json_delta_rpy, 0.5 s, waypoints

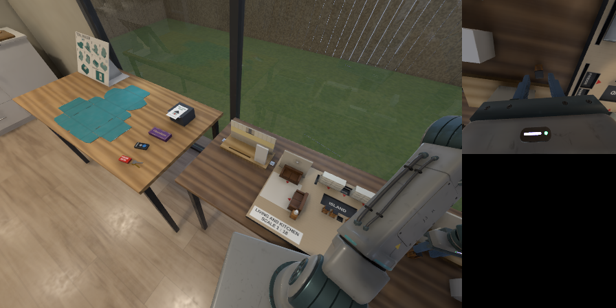R 326 -429 72, 0 1 -100, 2 100 1, 38. Base. Camera -4 173 777, 60 19 -78, 30 -95 0

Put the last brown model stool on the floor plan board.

{"arm": {"position": {"x": -0.5, "y": 0.6, "z": -42.7}, "rotation": {"roll": 0.0, "pitch": 0.0, "yaw": 0.1}}}
